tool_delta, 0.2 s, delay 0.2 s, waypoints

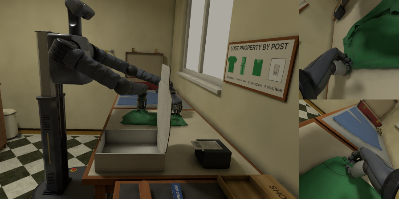R -59 429 1405, -1 100 3, -7 -3 100, 6, tips 17 42 120, 21 61 123, 4 65 124, -12 66 122, -28 68 109. L 206 418 1360, 19 98 2, -28 4 96, 0, tips 14 -51 120, 22 -59 127, 3 -55 125, -12 -49 122, -27 -52 110. Base. Camera 442, 1 23 97, 100 -5 0

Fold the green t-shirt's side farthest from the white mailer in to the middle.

R500498504500499501507t499492503i500500501m500498501r500494500l500494500 L500500500501500500500t503494497i498515495m501505497r500500500l499499500 B500500500
